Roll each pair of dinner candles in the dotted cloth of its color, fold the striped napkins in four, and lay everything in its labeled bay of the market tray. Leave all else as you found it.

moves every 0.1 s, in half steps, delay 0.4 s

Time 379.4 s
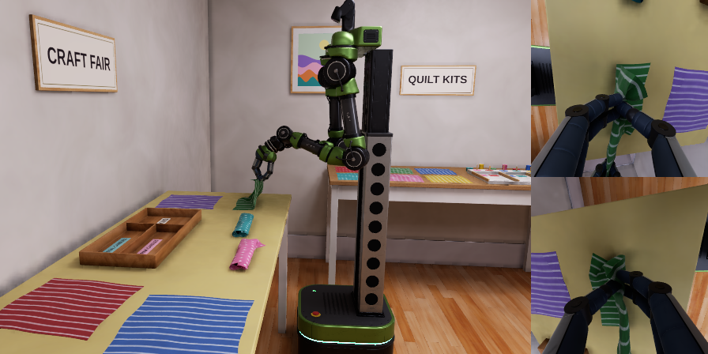C511 R497605805478597501597522490000t500494647i512505648m488507648e598569848 L494596758478598501403478508000t500504645i512496646m488495646e599567722

R522506499 L522506499
R512502500500500498500 L512502498500500498500
hold
L502500500
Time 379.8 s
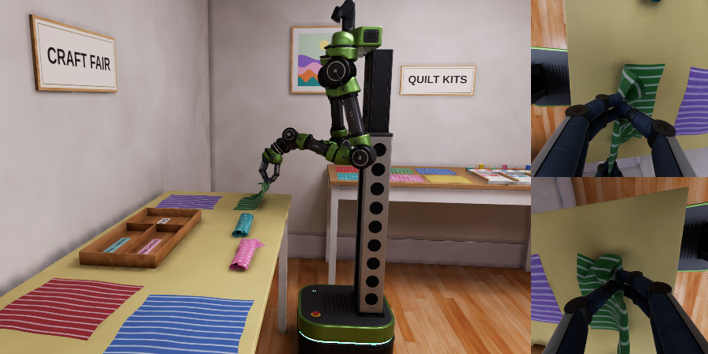C511 R505608804481598501598519490000t500494647i512505648m488507648e602568852 L502599758481598501402481510000t500504645i512496646m488495646e605565718

hold
hold
hold
R500500500
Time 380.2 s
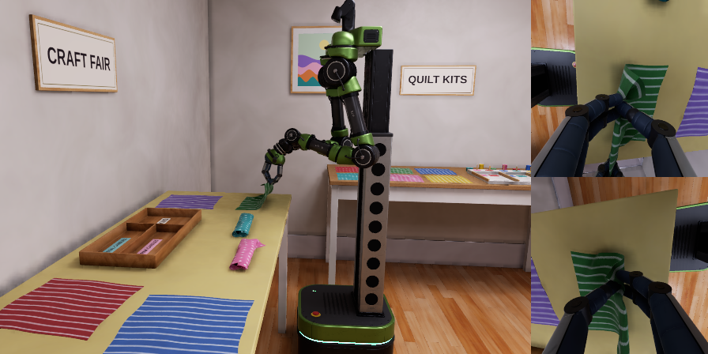C511 R508609804483598501598517490000t500494647i512505648m488507648e603567854 L505600758483598501402483510000t500504645i512496646m488495646e607564717

R496500501 L492502501
R490502499 L482504503500498500500
R480504501500500498500 L468508503
R474506502499500496500 L456512502500496500500
R470508502 L450516503502496500500
R470510502501500496500 L448518503502496500500
R470510502501500496500 L450520503
